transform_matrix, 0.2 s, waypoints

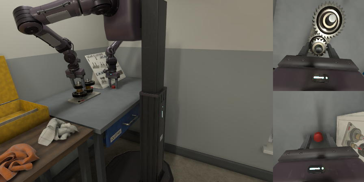R 333 -224 817, 0 0 -100, 100 0 0, 52. L 393 88 902, 8 -25 -97, -95 -30 0, 60. Base. Camera -457 893 1237, 43 -84 -32, -89 -45 -1
right matrix: 0.001 1.000 -0.003 0.333 1.000 -0.001 -0.002 -0.224 -0.002 -0.003 -1.000 0.817; gripper: 0.052
left matrix: 0.290 -0.954 0.075 0.393 -0.921 -0.299 -0.250 0.088 0.261 0.003 -0.965 0.902; gripper: 0.060
base: 0.000 0.000 0.000

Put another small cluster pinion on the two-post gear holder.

right matrix: 0.001 1.000 -0.004 0.333 1.000 -0.001 -0.002 -0.223 -0.002 -0.004 -1.000 0.817; gripper: 0.014
left matrix: 0.290 -0.954 0.076 0.392 -0.921 -0.299 -0.249 0.089 0.260 0.002 -0.966 0.903; gripper: 0.074
